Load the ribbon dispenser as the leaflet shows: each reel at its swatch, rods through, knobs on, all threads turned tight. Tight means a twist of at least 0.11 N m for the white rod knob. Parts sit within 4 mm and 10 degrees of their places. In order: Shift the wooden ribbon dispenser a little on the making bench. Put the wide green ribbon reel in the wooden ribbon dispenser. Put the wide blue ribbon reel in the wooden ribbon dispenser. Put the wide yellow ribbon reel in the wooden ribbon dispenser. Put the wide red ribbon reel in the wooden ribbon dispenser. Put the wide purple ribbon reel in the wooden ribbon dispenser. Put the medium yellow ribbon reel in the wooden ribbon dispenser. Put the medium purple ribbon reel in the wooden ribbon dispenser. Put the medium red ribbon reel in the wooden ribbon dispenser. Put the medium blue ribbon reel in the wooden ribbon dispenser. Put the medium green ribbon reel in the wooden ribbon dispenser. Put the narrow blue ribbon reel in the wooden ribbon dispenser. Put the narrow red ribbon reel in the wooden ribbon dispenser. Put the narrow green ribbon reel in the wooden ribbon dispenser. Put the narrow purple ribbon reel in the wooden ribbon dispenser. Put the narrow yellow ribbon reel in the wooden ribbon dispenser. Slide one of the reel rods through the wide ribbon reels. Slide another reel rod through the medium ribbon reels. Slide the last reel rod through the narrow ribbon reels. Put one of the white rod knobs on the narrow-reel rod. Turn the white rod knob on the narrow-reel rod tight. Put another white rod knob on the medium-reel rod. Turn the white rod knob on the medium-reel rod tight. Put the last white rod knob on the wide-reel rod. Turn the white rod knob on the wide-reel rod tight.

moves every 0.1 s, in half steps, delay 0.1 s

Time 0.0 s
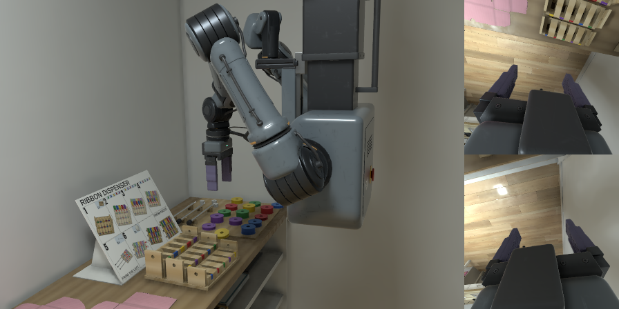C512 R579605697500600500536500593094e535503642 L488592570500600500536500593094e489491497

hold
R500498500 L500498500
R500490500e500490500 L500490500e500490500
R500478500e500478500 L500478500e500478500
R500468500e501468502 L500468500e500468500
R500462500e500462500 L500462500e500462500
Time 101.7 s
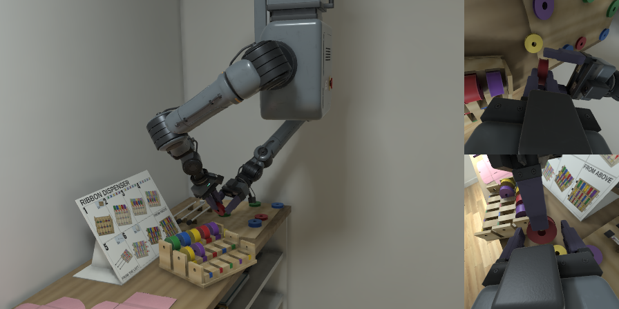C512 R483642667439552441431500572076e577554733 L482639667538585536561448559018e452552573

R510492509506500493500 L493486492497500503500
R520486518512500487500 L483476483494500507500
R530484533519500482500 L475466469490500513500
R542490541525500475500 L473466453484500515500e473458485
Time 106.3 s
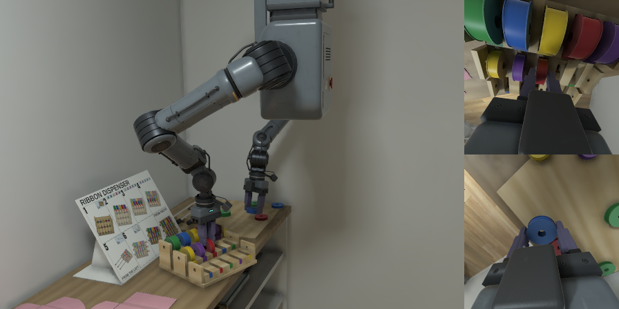C512 R514655699482597482431500572057e576538742 L474654615501600500571499571026e446550555

R450478449476500527500 L500498500
R449480447474500527500 L500484500
R450480449474500526500 L499466503500500500510
R448480450475500525500 L501456519505500496500
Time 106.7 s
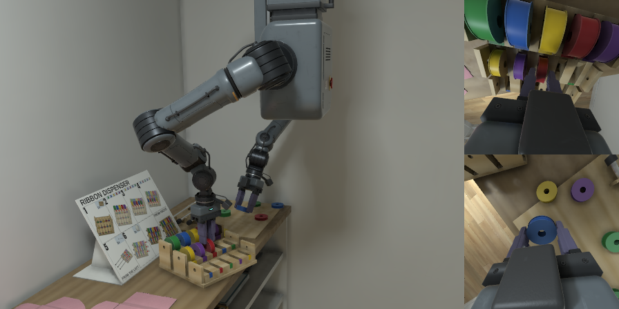C512 R503650688464586465431500572057e577539741 L474650615500600500571499571026e445548555

R448480450476500527500 L505452539509500490500
R450480449476500527500 L508460564513500484500
R450480449476500527500 L507470583519502482500e499492518
R450480449475500525500 L510474591520502479500
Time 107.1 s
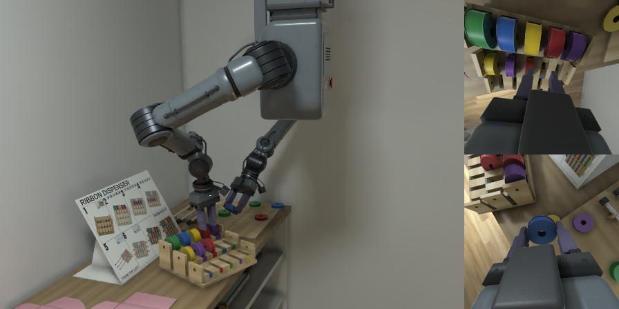C512 R492646677448570450431500572057e577546738 L475642628511599510570485570036e444546557

R452480450475500525500 L508472591520502479500
R461484462482500520500 L510474589522502478500
R474490474488500513500 L510476589522500478500
R486494486492500507500 L508476590522500478500e508506531
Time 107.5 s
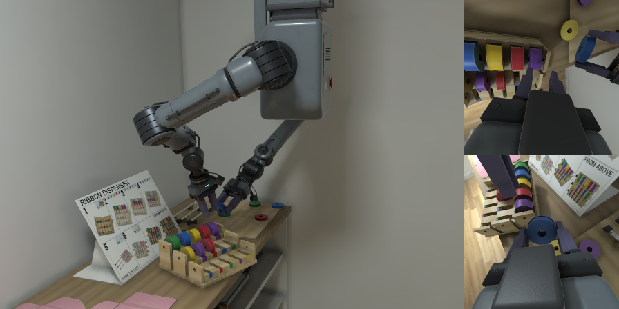C512 R483643668439554442431500572057e577554733 L477636648527593525567464565036e446547562

L509474587520502481500e510504535
L506478569516502485500e509504529
L506488547511500489500e508504520
L503494523
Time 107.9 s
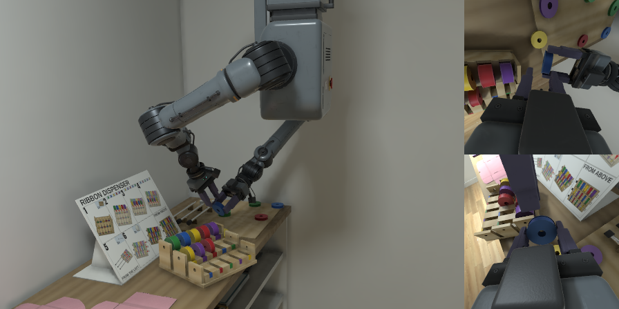C512 R483642667438552441431500572057e577554733 L479632663537586535562449559036e448548569

hold
L500500500502500499500
hold
hold
